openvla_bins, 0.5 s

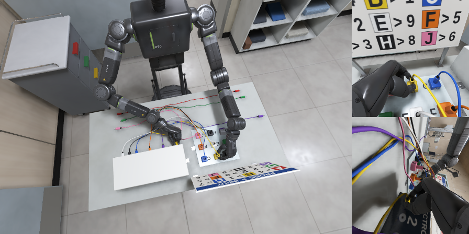R 7 161 963, 19 96 20, 98 -20 2, 2, tips 16 33 125, 16 55 127, 7 45 63, -10 43 56, -22 42 51. L 249 224 917, -47 50 73, -36 -86 35, 0, tips 15 -37 124, 16 -60 125, 6 -45 62, -11 -43 56, -22 -42 51. Base. Camera 1003, -5 -36 -93

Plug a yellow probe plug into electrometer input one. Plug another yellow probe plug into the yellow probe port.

129 135 124 128 128 128 0 131 145 116 132 112 113 128 128 128 128 128 128 128 128 129 129 131 138 128 128 128 1 131 111 116 132 144 115 128 128 129 128 128 128 128 128 129 128 128 128
